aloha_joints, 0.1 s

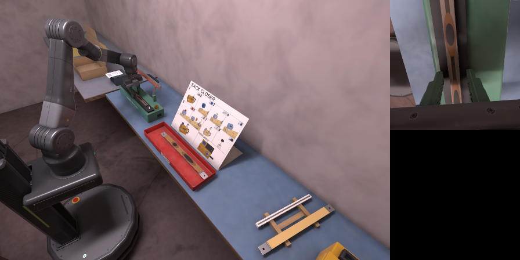R joints -43 43 75 0 62 -56, 511 327 100, 0 0 -100, 99 14 0, 36. Torso joints 412. Base. Camera 263 -784 787, 40 62 -68, 86 -52 4
[-0.744, 0.757, 1.308, 0.003, 1.077, -0.969, 0.32, 0.412, 0.000, 0.000, 0.000]

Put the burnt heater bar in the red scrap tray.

[-0.744, 0.758, 1.308, 0.003, 1.077, -0.969, 0.00, 0.412, 0.000, 0.000, 0.000]
